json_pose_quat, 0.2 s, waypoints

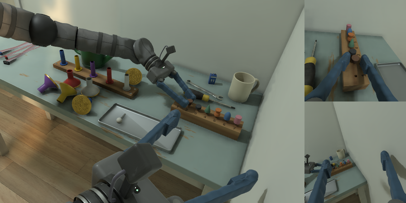R 555 -266 1096, 94 33 -11, 33 -94 -4, 124. L 762 90 863, 41 -83 -38, -89 -45 3, 26. Camera 380 -441 1359, 33 71 -63, 93 -37 7
{"right": {"position": [0.555, -0.266, 1.096], "rotation": [0.126, -0.736, -0.113, -0.655], "gripper": 0.124}, "left": {"position": [0.762, 0.090, 0.863], "rotation": [0.302, 0.711, -0.427, 0.470], "gripper": 0.026}}

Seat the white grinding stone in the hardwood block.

{"left": {"position": [0.749, 0.105, 0.885], "rotation": [0.295, 0.710, -0.440, 0.463]}}
